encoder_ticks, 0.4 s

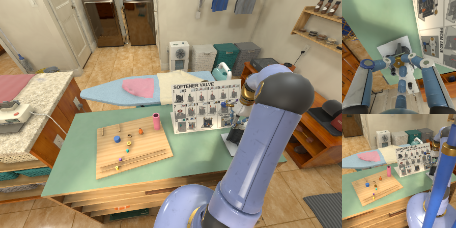R joints 36 30 5 94 -3 57 19, 472 -260 161, -1 0 -100, 65 -76 -1, 19, tips 0 -18 144, 18 3 145, -6 15 142. Torso joints 575. Base. Camera 20 140 750, 69 -9 -72, -13 -99 0
2456,2387,2104,3112,2014,2701,2267,19,0,-18,144,18,3,145,-6,15,142,575,0,0,2048

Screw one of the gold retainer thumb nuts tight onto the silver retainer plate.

2445,2387,2090,3111,2022,2700,2322,4,0,8,129,-17,-10,119,12,-11,122,575,0,0,2048
